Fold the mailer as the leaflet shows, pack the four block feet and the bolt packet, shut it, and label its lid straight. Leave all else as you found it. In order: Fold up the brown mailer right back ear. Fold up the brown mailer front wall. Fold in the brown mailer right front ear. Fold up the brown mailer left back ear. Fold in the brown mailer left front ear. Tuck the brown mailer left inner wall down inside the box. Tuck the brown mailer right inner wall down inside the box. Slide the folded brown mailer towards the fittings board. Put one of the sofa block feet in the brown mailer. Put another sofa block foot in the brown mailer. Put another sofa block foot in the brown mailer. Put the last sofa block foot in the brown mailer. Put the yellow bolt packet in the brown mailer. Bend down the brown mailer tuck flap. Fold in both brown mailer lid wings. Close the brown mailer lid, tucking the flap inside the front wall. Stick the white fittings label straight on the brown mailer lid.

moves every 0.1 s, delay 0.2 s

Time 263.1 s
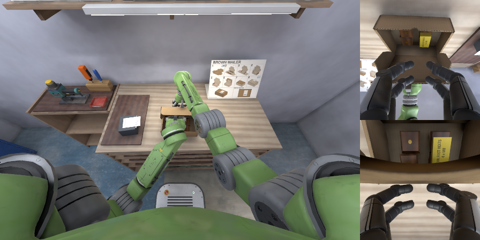C557 R504666381500600501400500499024t518480630i518520630m482520631r482480631e529598309 L495641339499571571400499499024t519520647i518480646m482480647r482520647e452633243 E500557

hold
hold
L501503501
hold
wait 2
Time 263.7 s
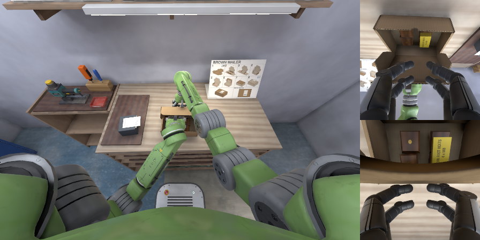C557 R504666381500600501400500499024t518480630i518520630m482520631r482480631e529598309 L495642339499570571400500499024t519520647i518480646m482480647r482520647e452632243 E500557

R501484494504501500500
R500466486508502500500
R500461483508501500500e504508471
R501466484506500500500e503503478 L501499500e501501501
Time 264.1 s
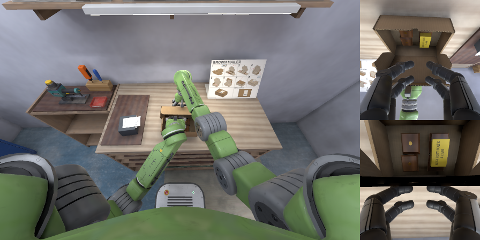C557 R504660379500600505400500500024t518480630i518520630m482520631r482480631e530599305 L495642339499571571400500499024t519520647i518480646m482480647r482520647e452632242 E500557

R500482488503500500500 L500492503499500500500
R500497492 L499486505499501500500
R500505493i500499500 L499496503
R501507492 L500507499
